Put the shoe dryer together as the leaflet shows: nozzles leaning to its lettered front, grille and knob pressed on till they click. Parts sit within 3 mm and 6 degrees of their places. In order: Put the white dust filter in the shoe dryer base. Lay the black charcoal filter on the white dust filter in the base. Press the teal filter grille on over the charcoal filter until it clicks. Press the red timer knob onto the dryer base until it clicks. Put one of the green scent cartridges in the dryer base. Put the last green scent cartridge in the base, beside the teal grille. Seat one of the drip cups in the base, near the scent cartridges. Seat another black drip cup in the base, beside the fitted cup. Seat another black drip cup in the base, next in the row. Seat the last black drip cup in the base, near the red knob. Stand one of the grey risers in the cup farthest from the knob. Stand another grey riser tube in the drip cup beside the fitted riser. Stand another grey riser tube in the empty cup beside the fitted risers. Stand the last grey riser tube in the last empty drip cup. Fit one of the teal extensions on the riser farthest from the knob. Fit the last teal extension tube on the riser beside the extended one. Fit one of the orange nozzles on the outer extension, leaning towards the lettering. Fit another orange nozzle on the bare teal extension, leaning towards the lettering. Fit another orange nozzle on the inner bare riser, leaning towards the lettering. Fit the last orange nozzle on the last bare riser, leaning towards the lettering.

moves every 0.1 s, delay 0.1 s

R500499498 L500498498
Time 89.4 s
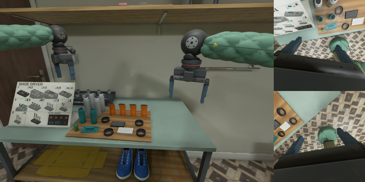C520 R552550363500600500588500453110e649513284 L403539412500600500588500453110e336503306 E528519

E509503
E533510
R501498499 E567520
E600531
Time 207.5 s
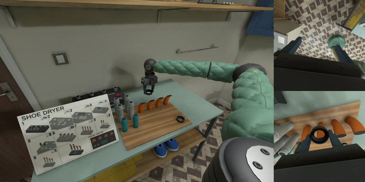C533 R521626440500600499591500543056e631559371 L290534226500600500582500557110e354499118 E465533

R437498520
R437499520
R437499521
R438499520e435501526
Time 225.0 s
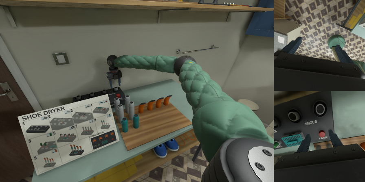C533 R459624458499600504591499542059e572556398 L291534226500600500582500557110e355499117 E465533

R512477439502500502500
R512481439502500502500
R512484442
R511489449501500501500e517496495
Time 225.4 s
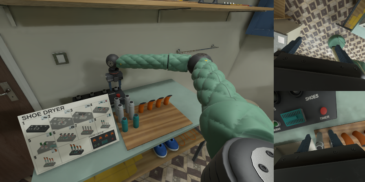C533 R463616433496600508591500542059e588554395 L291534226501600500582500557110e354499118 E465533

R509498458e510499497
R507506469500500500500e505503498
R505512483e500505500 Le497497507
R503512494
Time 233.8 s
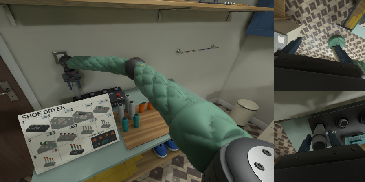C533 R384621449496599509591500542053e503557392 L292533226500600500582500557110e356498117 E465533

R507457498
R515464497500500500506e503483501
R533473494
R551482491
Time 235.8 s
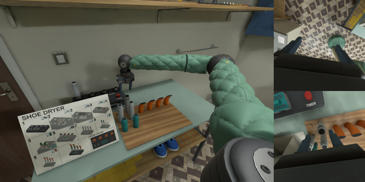C533 R483616428496599509591500542059e607554387 L290534226500600500582500557110e354499118 E465533

R502507499
hold
hold
R501499500
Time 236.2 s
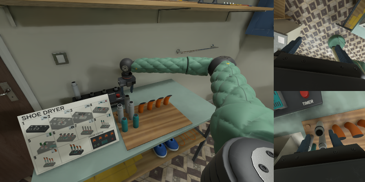C533 R484620427496600509591500542059e608555386 L290534226500600500582500557110e354499118 E465533

R501500500
R501507500
R500515500
R500524499
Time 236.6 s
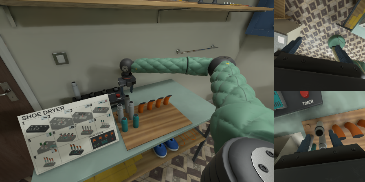C533 R484621427496600509591500542059e608556387 L290534226500600500582500557110e354499118 E465533

R501530499
R502531500
R502528500
R502522499
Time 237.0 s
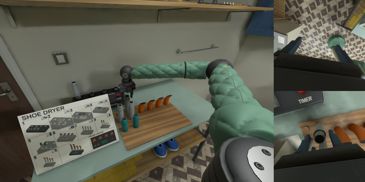C533 R484633427496600509591500542059e607560387 L290534226500600500582500557110e354499118 E465533

R501517499e493505503
R501511500e493503503
R501506500e493501503
R502504500
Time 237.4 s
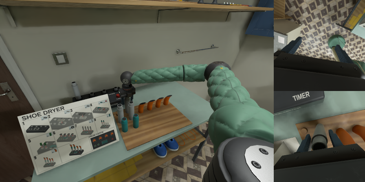C533 R484642427496600509591500542059e606562388 L290534226500600500582500557110e354499118 E465533

hold
hold
R501498499500500500470
hold
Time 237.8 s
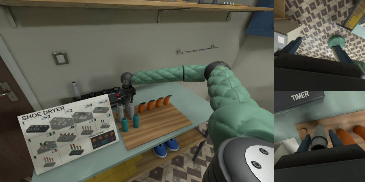C533 R484642427496600509591500542059e606562388 L290534226500600500582500557110e354499118 E465533

R501499500
hold
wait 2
R502496500
R502492500
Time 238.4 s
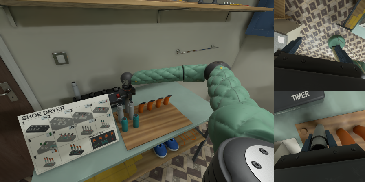C533 R484642427496600509591500542040e606562388 L290534226500600500582500557110e354499118 E465533

R501489499
R501487499
R501480500
R499471501
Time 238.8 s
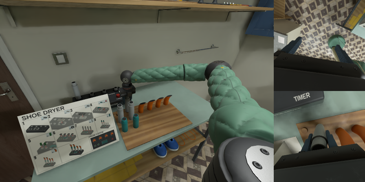C533 R484638427496600509591500542040e606560387 L290534226500600500582500557110e354499118 E465533

R491459504
R480453508
R467455513e463485515
R456461517e451484518
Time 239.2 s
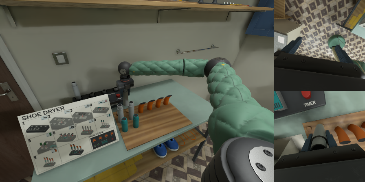C533 R477620430496600509591500542040e599555391 L290534226500600500582500557110e354499118 E465533

R450470520
R447475521
R445480522
R444484523
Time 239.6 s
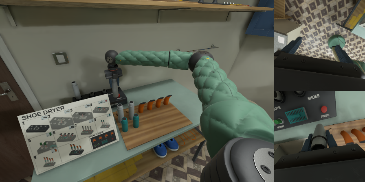C533 R459609438496600508591500542040e582551396 L290534226500600500582500557110e355499118 E465533

R444488523e431495509
R444490523e431495505
R444493523
R445497523
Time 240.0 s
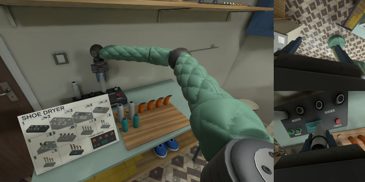C533 R434604448496600508591500542040e556548400 L291534226500600500582500557110e355499117 E465533

R451501521
R459506518
R471512513
R483517508
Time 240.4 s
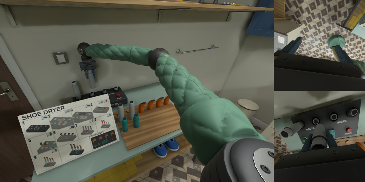C533 R411605458496600508591500542040e527550398 L291534226500600500582500557110e356498117 E465533

R493517504
R499513501
R502506500
hold
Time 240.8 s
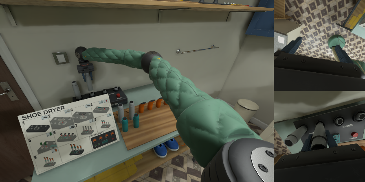C533 R407612460496600509591500542040e524553398 L291533226500600500582500557110e356498117 E465533

hold
hold
R502506500
R503513501501500500500
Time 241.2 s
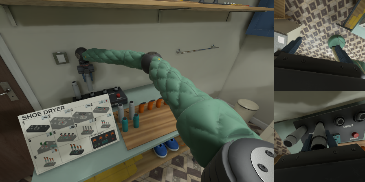C533 R407612460496600509591500542040e524553398 L291533226500600500582500557110e356499117 E465533

R503515500
R502512500
R502511499
R501510499
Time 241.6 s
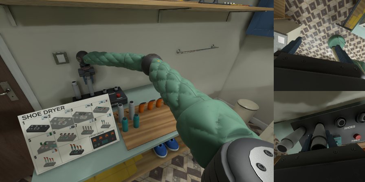C533 R407619460496599509591499542040e524556398 L291533226500600500582500557110e356499117 E465533

R502510500
R501509500
R502509500
R502508500
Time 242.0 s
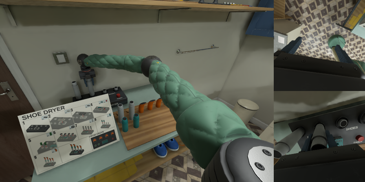C533 R407623460496599509591500542040e524558398 L291533226500600500582500557110e356499117 E465533

R502504500
hold
hold
hold
R502499500
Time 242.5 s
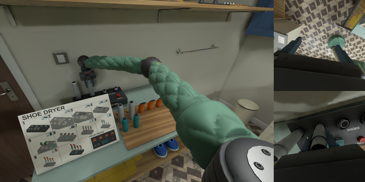C533 R407625460496599509591500542040e523559398 L291533226500600500582500557110e356499118 E465533

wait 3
R501499499500500500513
hold
hold
R502498500
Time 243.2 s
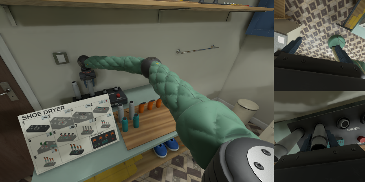C533 R407626460496600509591500542053e523559398 L291533226500600500582500557110e356498117 E465533

R502494500
R502486500
R502476499
R501466499
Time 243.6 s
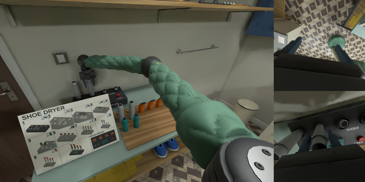C533 R407623460496600509591500542053e524558398 L291533226500600500582500557110e356499117 E465533

R502462499
R503462498
R508469494
R519472485
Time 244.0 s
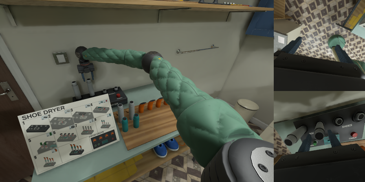C533 R408607459496600509591500542053e526550398 L291533226500600500582500557110e356499117 E465533

R531475475499500500506
R541476467
R547477461498500499500
R549481459497500498500e546492500
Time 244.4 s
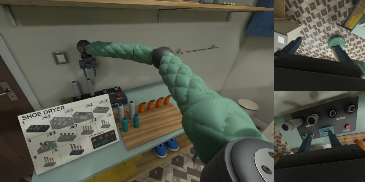C533 R421597448496600509591500542060e547545400 L291533226500600500582500557110e356499117 E465533

R549483458497500499500
R548485458497500499500
R549487458496500498500
R550490458496500498500
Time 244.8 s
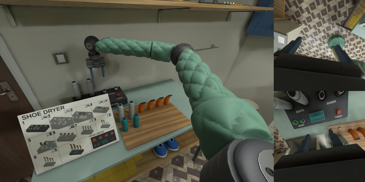C533 R439590432497600506591500543059e564543399 L291533226500600500582500557110e355499118 E465533

R550496458e544500492
R551505458497500499500e545502490
R547516460497500499500
R542530464497500498500
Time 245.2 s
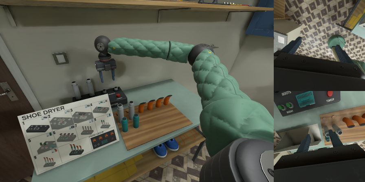C533 R462590412499600503590500543059e590544393 L291533226500600500582500557110e355499118 E465533

R532540473
R522546482
R514543490499500500500
R507536495e501513500
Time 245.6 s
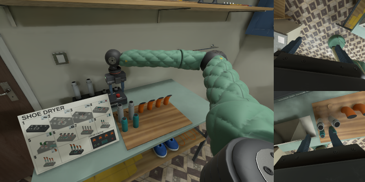C533 R472605402500600501590499543059e598550391 L290533226500600500582500557110e354499118 E465533

R504529497e499507501
R502520498e495507502
R502511499e495507502
R502505500e495504502
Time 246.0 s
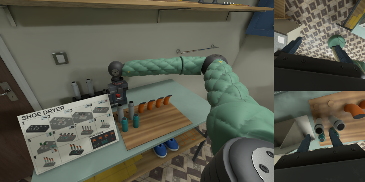C533 R474618401500600500590500543059e600555390 L290534226500600500582500557110e354499118 E465533

hold
hold
hold
hold
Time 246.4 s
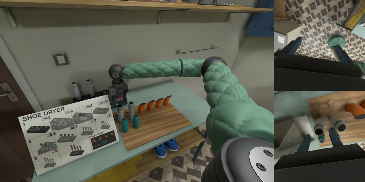C533 R474621401500600500590500543059e600557390 L290535226500600500582500557110e354499118 E465533

hold
R501498499
hold
hold
R501499500
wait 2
R501505500
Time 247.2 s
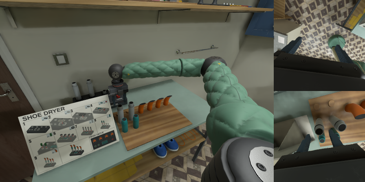C533 R474621401500600500590500543059e600557390 L290535226500600500582500557110e354499118 E465533

R501513499
R502523499
R502530499
R501532500
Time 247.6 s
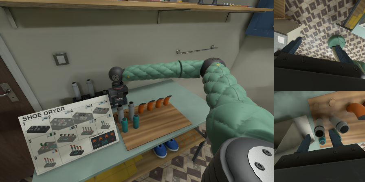C533 R474626400500600500590500543059e600559391 L290535226500600500582500557110e354499118 E465533

R501529500
R501524500
R502518499e494505502
R502512499
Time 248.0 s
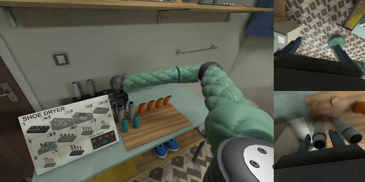C533 R474641400501600500590500543059e598564391 L290535226500600500582500557110e354499118 E465533

R502508499
R501504500
hold
hold
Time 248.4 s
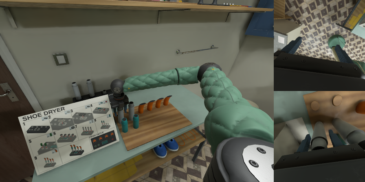C533 R474644400500600500590500543059e598565391 L290535226500600500582500557110e354499118 E465533

R501499500499500500470
hold
hold
R502499499
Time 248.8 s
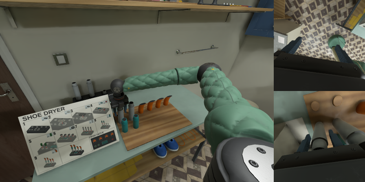C533 R474644400500600499590500543052e598565391 L290535226500600500582500557110e354499118 E465533

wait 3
R501499500
hold
hold
R501495500
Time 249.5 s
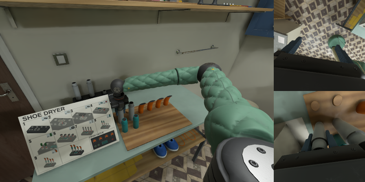C533 R474644400501600499590500543040e598565391 L290535226500600500582500557110e354499118 E465533

R501491500
R502488500
R502486499
R501476500
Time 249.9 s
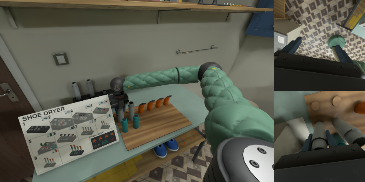C533 R474640400500600499590500543040e599564391 L290535226500600500582500557110e354499118 E465533

R501465500
R500450502e498482502
R498440505e496479502
R494434510500500500500e492476503
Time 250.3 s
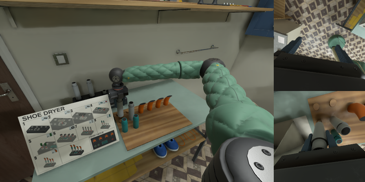C533 R473620401500600500590500543040e599556390 L290535226500600500582500557110e354499118 E465533

R491434516
R486440524
R480446534
R474461543
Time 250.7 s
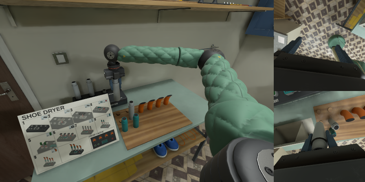C533 R467593412500600499590500543040e592546393 L290533226500600500582500557110e354499118 E465533

R470474550e456488512
R468489553e452494512
R467501555e451499510
R466512556e446504509
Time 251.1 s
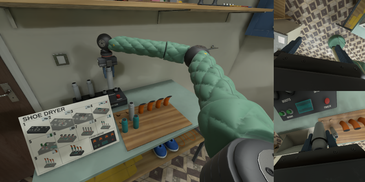C533 R453589435501600498590500543040e574544397 L290535226500600500582500557110e354499118 E465533

R466515556
R467519555
R469524552
R473527545502500501500
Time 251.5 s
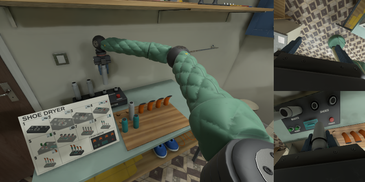C533 R440595456501600498590500543040e557546400 L291535226500600500582500557110e355499117 E465533

R479529536
R486531526
R493530515
R499523507
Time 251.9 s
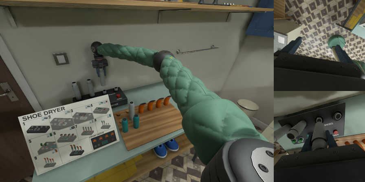C533 R432609470500600499590500543040e538553400 L291535226500600500582500557110e356499117 E465533

R501515502
R501508499
R501502499
hold
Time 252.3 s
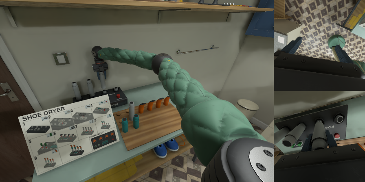C533 R431613471500600500590500543040e538555400 L291535226500600500582500557110e355499117 E465533

hold
R501507500
R502514500499500499500
R502516500
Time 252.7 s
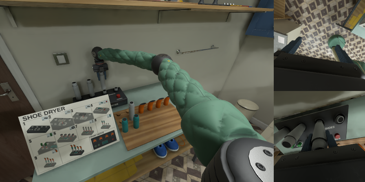C533 R431617471501600499590500543040e537557400 L291535226500600500582500557110e355499117 E465533

R501513500
R502511500
R502510500
R502510500
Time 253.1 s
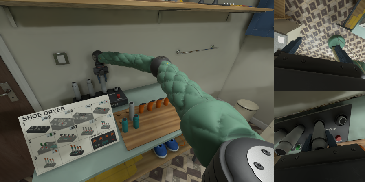C533 R431622471501600499590500543040e536559400 L291535226500600500582500557110e355499117 E465533

R502510499
R502509499
R502508500
R502504500
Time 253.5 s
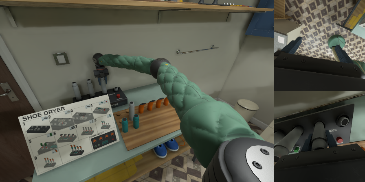C533 R431627471501600499590500543040e536561400 L291535226500600500582500557110e355499117 E465533

hold
hold
hold
R501501500500500500513
hold
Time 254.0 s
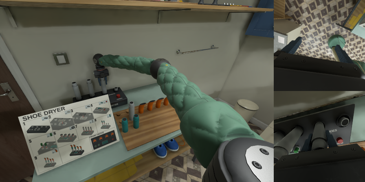C533 R431627471501600499590500543040e536562400 L291535226500600500582500557110e355499117 E465533

hold
hold
R502496499
R502488499
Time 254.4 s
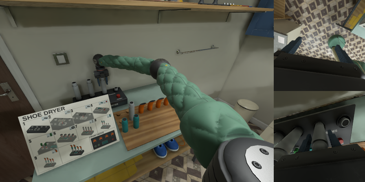C533 R431628471501600499590500543053e536562400 L291535226500600500582500557110e355499117 E465533

R502478499e490492499
R502467499e489485499 Le495496507
R502461499
R502463499
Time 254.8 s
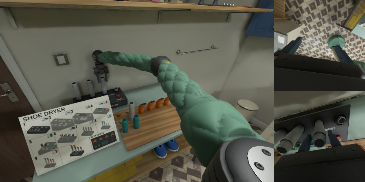C533 R431616471501600499590500543053e537556400 L291535226500600500582500557110e355499117 E465533

R503468497
R512475488
R523483478500500500506
R536488468
